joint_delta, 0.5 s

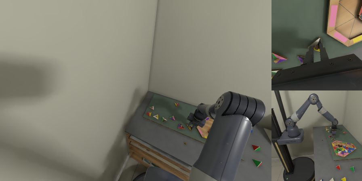R joints 6 57 77 0 47 8, 567 -51 38, -1 0 -100, -23 -97 0, 19. Torso joints 584. Base. Camera 17 191 768, 68 33 -66, 44 -90 0

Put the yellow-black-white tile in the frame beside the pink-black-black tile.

R500497500500503500481 B500500500
